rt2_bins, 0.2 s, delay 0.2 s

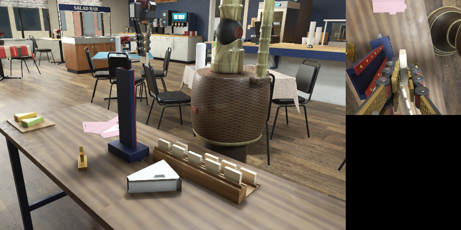R 478 92 406, 0 0 -100, -98 -21 0, 11. Base. Camera 760 1163 511, -34 -88 -32, -94 35 1

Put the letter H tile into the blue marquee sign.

0 153 149 132 129 128 141 254 128 128 128
